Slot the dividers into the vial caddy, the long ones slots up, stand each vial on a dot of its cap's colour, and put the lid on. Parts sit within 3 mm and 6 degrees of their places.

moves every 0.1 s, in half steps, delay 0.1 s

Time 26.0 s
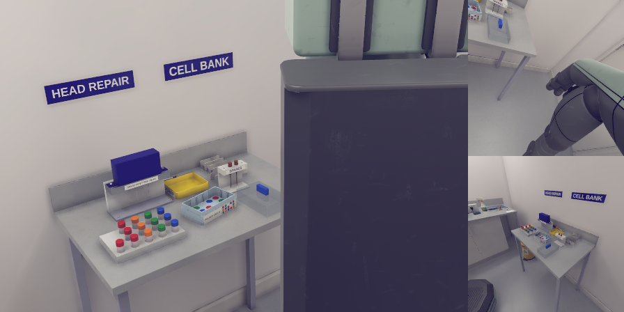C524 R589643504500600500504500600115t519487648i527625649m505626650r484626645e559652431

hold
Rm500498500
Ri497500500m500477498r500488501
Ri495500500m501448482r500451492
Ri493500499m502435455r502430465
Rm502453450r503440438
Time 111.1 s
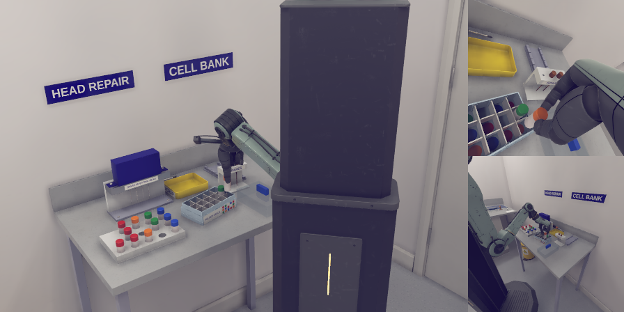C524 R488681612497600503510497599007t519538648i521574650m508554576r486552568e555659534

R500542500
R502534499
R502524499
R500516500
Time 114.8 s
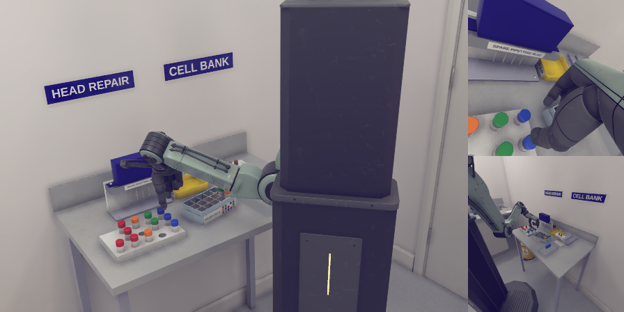C524 R436686585500600502511498599028t519524649i520588650m508553589r486549580e522652538

R393500444497498500500
R400500446
R415502454
R438508469497498503500
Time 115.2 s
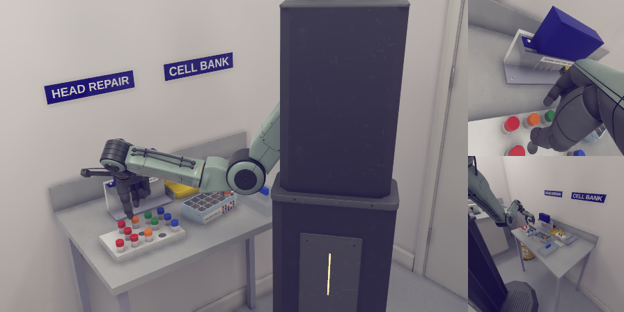C524 R413686572501600501510499600028t519524649i520588650m508553589r486549580e501641535

R466514485
R488518495498500501500
R499516498
hold
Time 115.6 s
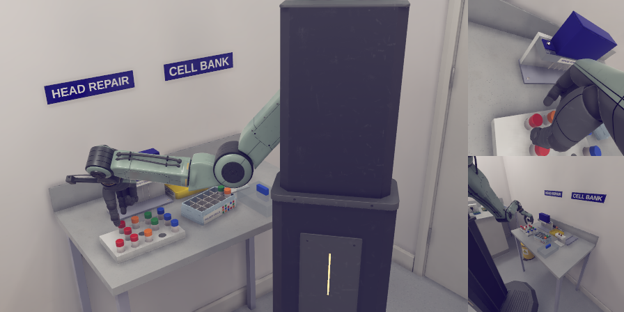C524 R406690569501600500510500600028t519524649i520588650m508553589r486549580e493635534

hold
hold
hold
R501510502t500503500i500496500
R503522500t500507500i500493500
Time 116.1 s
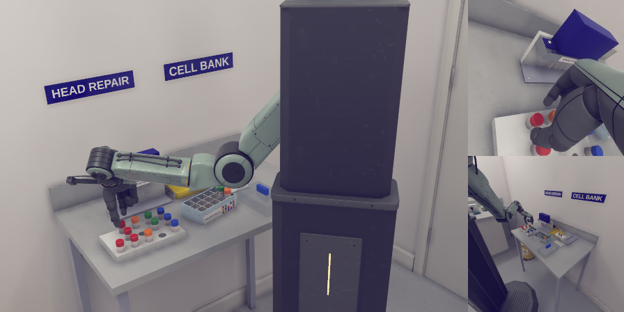C524 R406690569500600500509500600028t519524649i520588650m508553589r486549580e493635534

R502524499t500510500i501490500
R502520499t500511500i501489500
R500510500t500510500i501494500
Rt500503500i501495500
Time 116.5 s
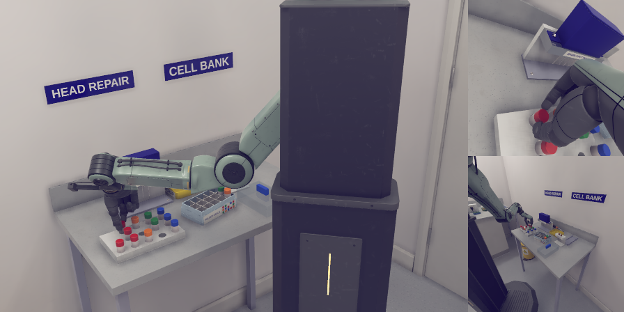C524 R406695569500600500509500600011t520535649i521577650m508553589r486549580e494635534

Rt500498500i500498500
Rt500501499i500494498m500500499r500500499
Rt501507498i501491497m500500496r500500496
Rt501511497i501491497
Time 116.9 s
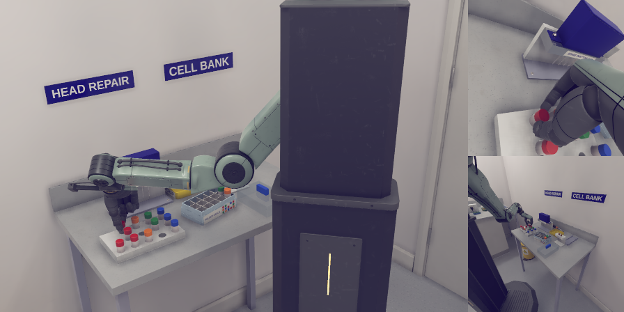C524 R406695569500600500509500600009t519535649i521574650m508553589r486549580e494635534

R500490500m500500496r500500496
R500478500m500500496r500500497
R500456500i501492498m500500496r500500497
R503438500m500500496r500500497
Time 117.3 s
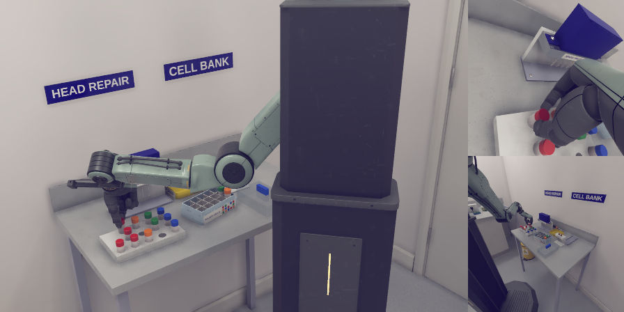C524 R406692569500600500509500600008t520536648i521573650m508553583r486549574e494635534

R507434505m500500496r500501497
R516440513
R539462530m500500497r500501497
R562484547m500501497r500501497
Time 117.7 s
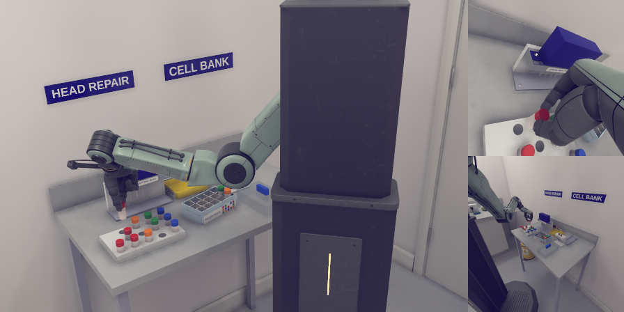C524 R409678571500600500509500600008t520537648i521574650m508553579r486550571e494636534

R582496564500502500500
R597498575500504500500
R602500578r500501499
R602502578502502499500
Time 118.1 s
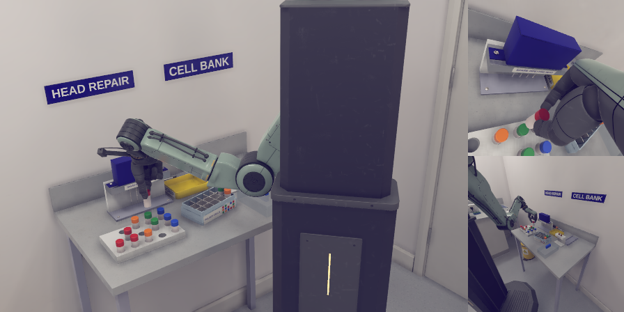C524 R428677586499600500511500599008t520537648i521574650m508554576r486551568e508645539

R601502580502504499500
R601500580
R602500578500504497500
R602502578
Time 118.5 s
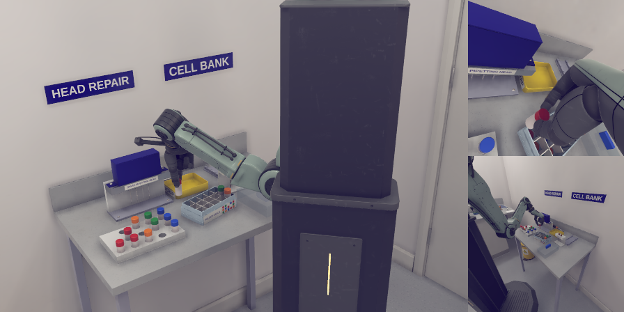C524 R450677603499600500513501599008t520537648i521574650m508554576r486551568e524652543

R597500575502502499500
R590500570502502499500
R568500555502504499500
R547500536
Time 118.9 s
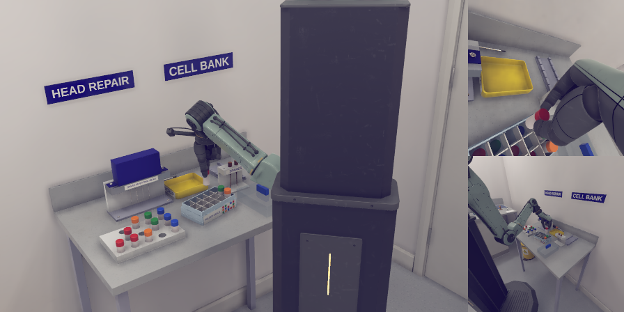C524 R471677619500600499515501599008t520537648i521574650m508554576r486551568e535655545

R521500519
R507502508
hold
hold
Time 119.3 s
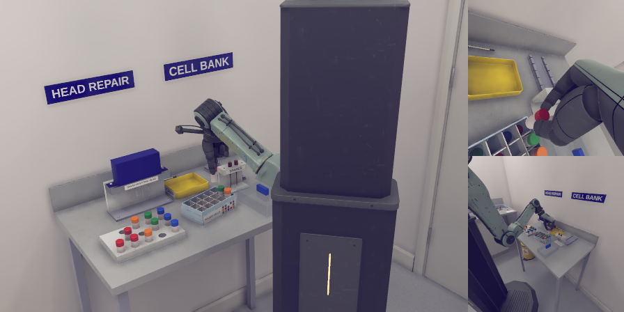C524 R476677623500600500515500599008t520537648i521574650m508554576r486551568e538656546

hold
R500510497504500502500
R500520494507500499500
R500532497504500499500
R500540500
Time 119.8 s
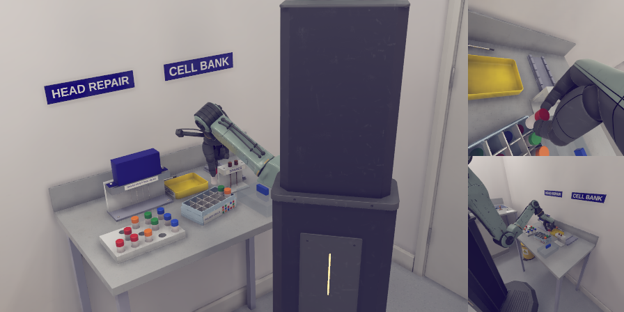C524 R476680622501600502515498599008t520537648i521574650m508554576r486551568e540656544

R500544500
R500542500
R500534500
R500524500
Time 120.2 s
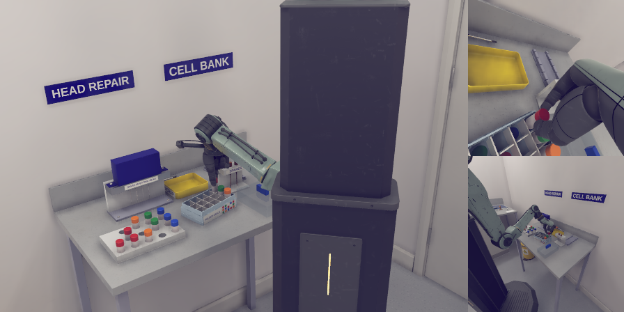C524 R476689622501600503515497599008t520537648i521574650m508554576r486551568e542657542

R500514500
R502510499
hold
hold
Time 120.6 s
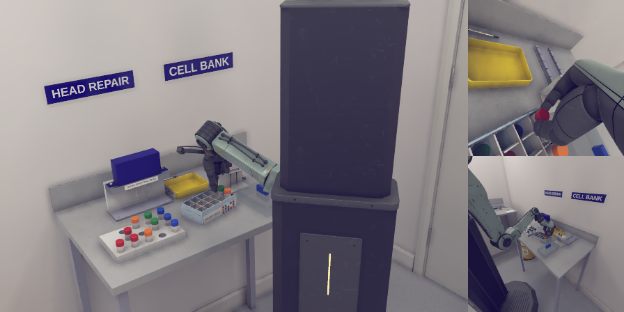C524 R476693622500600503515497599008t520537648i521574650m508554576r486551568e543657542

R500500500
hold
Rt500506499i501493498
Rt500502500i500498500
R500500500500502500500t500499500i500501500
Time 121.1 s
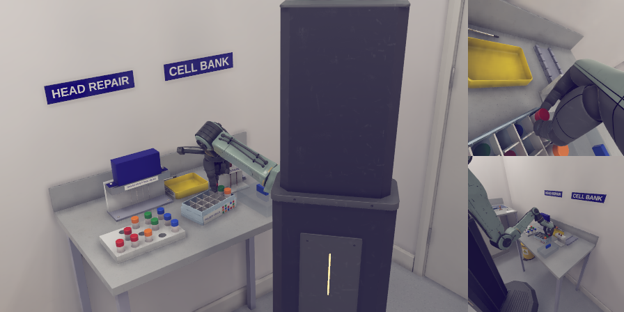C524 R476693622500600503515497599009t520536648i521574650m508554576r486551568e543657542

hold
Rt500499500i500501500
Rt500499500i500501500
Rt500497500i499503500
Rt500493500i499508500m500499503r500499503
Rt500490500i499511500m500498505r500498507
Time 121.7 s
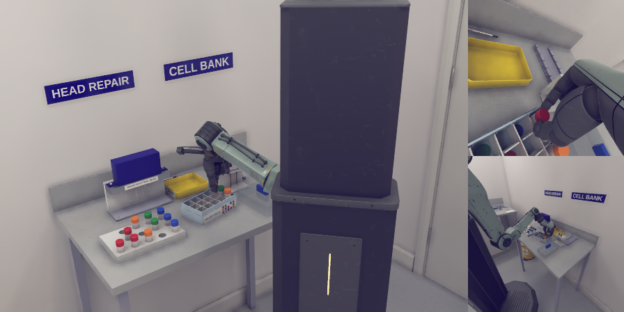C524 R476693622500600503516497599012t519534648i521576650m508554576r486551568e543657542

Rt500491500i499509500m500499509r500497508
Rt500495500m499499509r500498508
Ri500502500m499500507
Rm500500503r500500503
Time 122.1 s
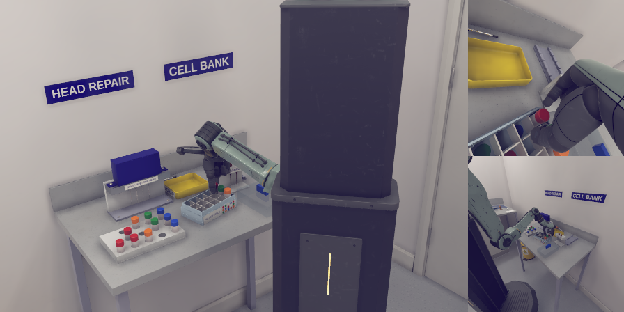C524 R476693622500600503516497599027t519524648i519587650m508552585r487548576e543657542

R500496500m500501502
R500486500r500500501
R500476500
R499468498m500500501
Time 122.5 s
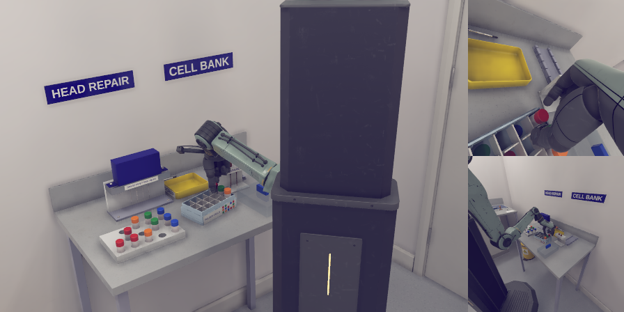C524 R476692622500600503516497599028t519524648i520588650m508552588r486548579e543657542

R491470489
R478484474500496500500
R462496456500492500500
R444500432500490500500
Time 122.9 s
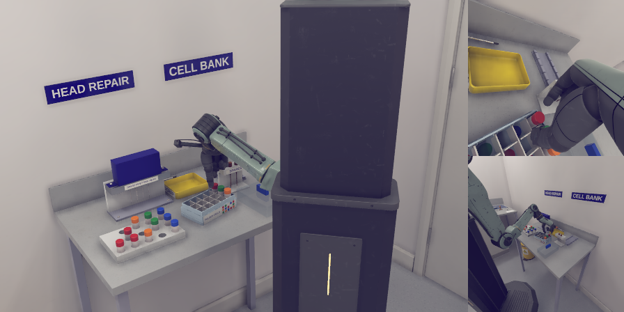C524 R473686620500600503515497599028t519524648i520588650m508552589r486548580e541657542

R431500417500488500500
R424500409497486500500
R422500406497486500500
R422500406497486500500
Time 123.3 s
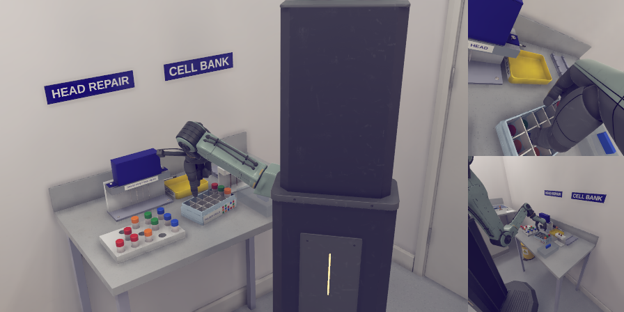C524 R459686603500600503506497600028t519524648i520588650m508552589r486548580e537656539

R422500406497484500500
R422500404496484501500
R422500404496484501500
R422500406497484500500
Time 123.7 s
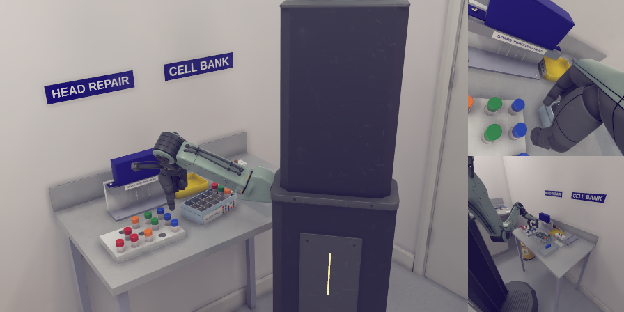C524 R442686582500600502495498600028t519524648i520588650m508552589r486548580e529654536

R422500406497486500500
R422500406498486501500
R424500409498486501500
R428500414496486501500
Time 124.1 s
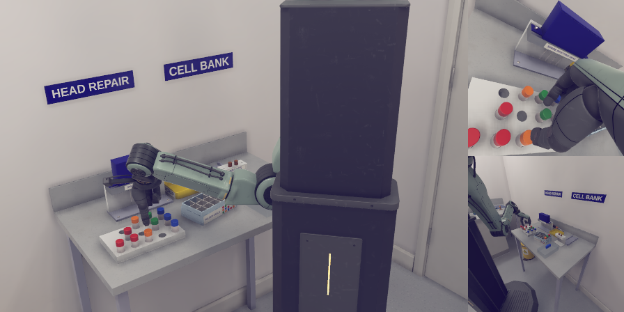C524 R424686561501600502484498599028t519524648i520588650m508552589r486548580e517650530

R441502429496488501500
R458510452498492501500
R476516473498494501500
R491518489
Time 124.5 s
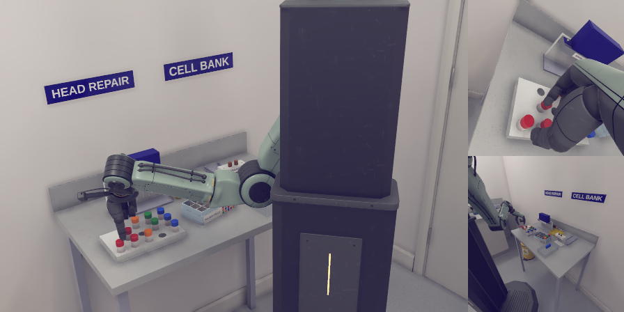C524 R411687545501600501476499597028t519524648i520588650m508552589r486548580e507645525

R499514498
hold
R501502502
hold
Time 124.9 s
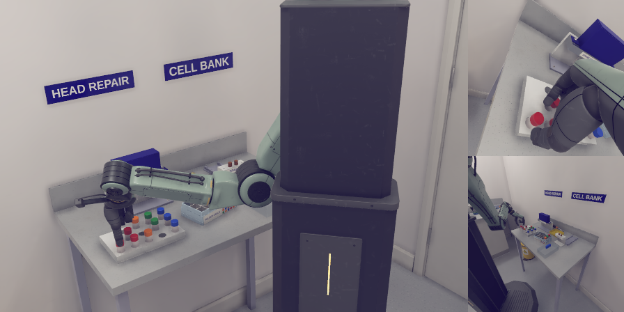C524 R410690543500600500474500597028t519524648i520588650m508552589r486548580e507644524

hold
R501510502t500503501i500496500
R501520502t500506500i500492500
R500522500t500509500i501490500
R500518500t500511500i501489500
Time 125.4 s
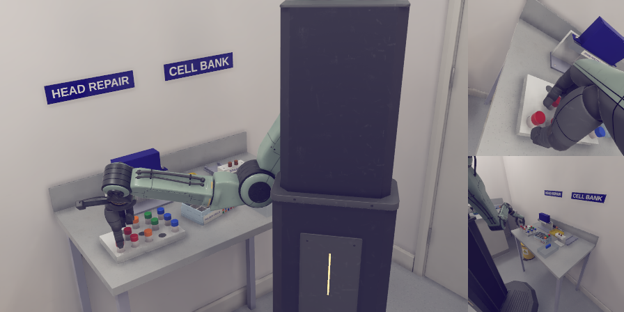C524 R410692544500600500474500597024t519526649i520585650m508552589r486548580e507645525

R502512499t500511500i501494500
Rt500503500i500495500
Rt500499500i500498500
Rt501502499i501494498m500500499r500500499
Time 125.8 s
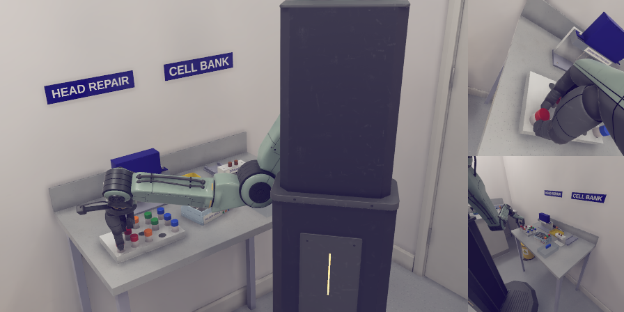C524 R410695544500600500474500597009t519536649i521576651m508552589r486548580e507645525

Rt501507498i501491497m500500497r500500497
R500498500t501511497i501490497m500500496r500500496
R500490500i501492498m500500496
R500478500i501491498m500500496r500500497
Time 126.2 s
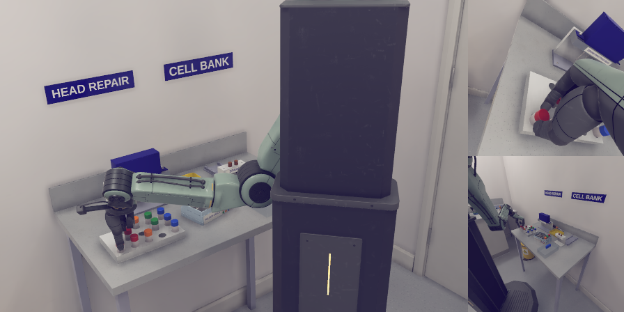C524 R410695544500600500474500597008t520536648i521573650m508553587r486548577e507645525

R500456500m500500496r500500497
R501438502m500500496r500500497
R505434506m500500496r500501497
R513440515m500500496r500501497
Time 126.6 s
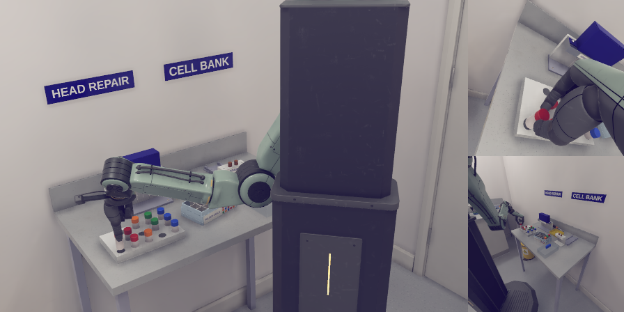C524 R410686544500600500474500597008t520537648i521574650m508553582r487548573e507644525

R533460535
R554484556m500501497r500501497
R573496575
R586500587
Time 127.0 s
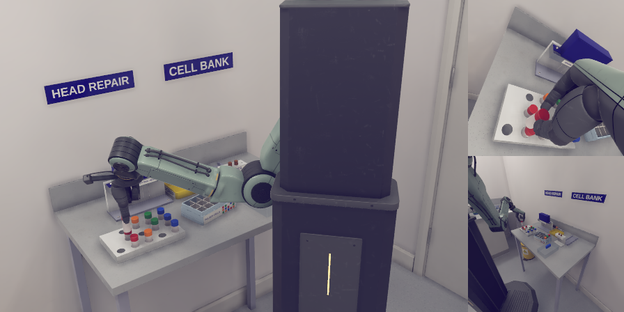C524 R417677551500600500474500597008t520537648i521574650m508553578r486550570e511647528

R590502592m500500499r500502499
R590500592
R588500593
R588502593
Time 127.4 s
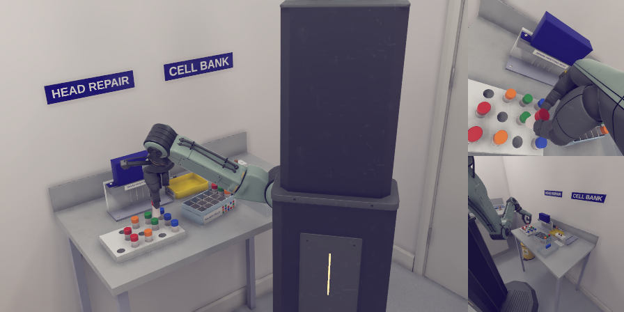C524 R436677571500600499474501597008t520537648i521574650m508554576r486552568e527654534

R590500592
R590500592
R584500588
R578500581
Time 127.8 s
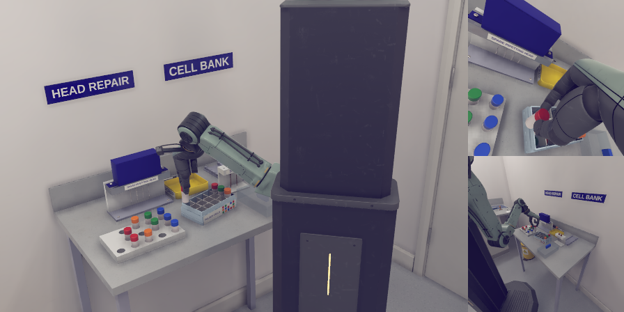C524 R456677591500600499474501597008t520537648i521574650m508554576r486552568e541657537

R559500562
R541502541
R520500520
R507502508
